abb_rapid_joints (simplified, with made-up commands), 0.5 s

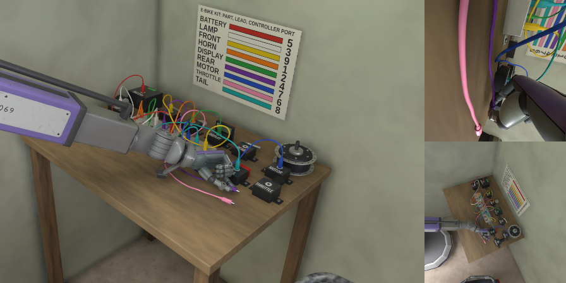R joints 7 62 124 -91 -25 32, 729 -196 21, 21 -84 -51, 97 25 -2, 0, tips 13 38 122, 17 59 122, 6 33 76, -8 29 66, -17 31 58. Torso joints 697. Base. Camera 37 -824 663, 61 63 -48, 75 -66 9
MoveAbsJ [6.9,62.5,123.9,-90.8,-25.2,31.9], v10, fine, tool0;
g_MoveTo 0.0;
Set_thumb [13.2,38.0,121.9];
Set_index [17.0,58.9,121.7];
Set_middle [6.5,32.9,75.7];
Set_ring [-8.1,28.7,66.5];
Set_little [-16.8,30.6,57.6];
Set_torso [697.1];
Set_base [0.0,0.0,0.0];

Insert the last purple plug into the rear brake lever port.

MoveAbsJ [8.7,75.7,114.4,-38.6,-28.9,-0.1], v500, fine, tool0;
g_MoveTo 0.3;
Set_thumb [17.2,54.0,115.9];
Set_index [18.0,47.9,118.7];
Set_middle [6.5,31.7,70.6];
Set_ring [-8.1,28.5,63.3];
Set_little [-15.8,31.1,56.3];
Set_base [0.0,0.1,0.0];
